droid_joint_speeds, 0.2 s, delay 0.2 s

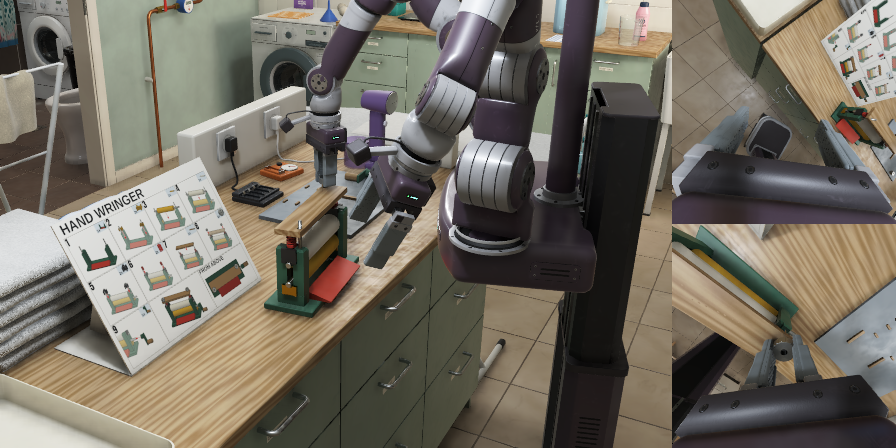R joints 9 28 8 113 0 31 131, 421 -247 206, 0 0 -100, 63 -77 0, 26. L joints 70 -14 9 136 36 49 110, 232 368 359, 44 -8 -89, 36 -90 26, 94. Torso joints 856. Base. Camera 80 1403 836, 17 -90 -40, -98 -19 0

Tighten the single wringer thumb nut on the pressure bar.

[-0.02, -0.02, 0.02, 0.00, -0.06, -0.02, 0.89, 0.57, 0.00, 0.00, 0.00, 0.00, 0.00, 0.00, 0.00, 0.00, 0.000, 0.000, 0.000, 0.00]
